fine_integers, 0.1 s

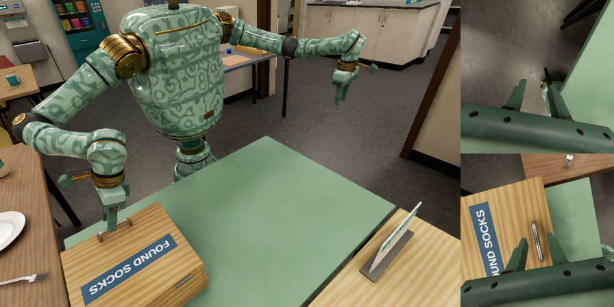R 276 -535 154, -8 -31 -95, -97 25 0, 36. L 563 325 212, 0 1 -100, -15 -99 -1, 40. Base. Camera 804 -644 645, -53 61 -59, 79 61 -7
27601,-53508,15355,17572,-22724,2920,3577,56291,32476,21238,-31248,2342,39,3995,0,0,0

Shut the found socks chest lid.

27572,-53446,20314,17554,-22705,2892,3577,56299,32513,21225,-31251,2342,38,3995,8,9,0
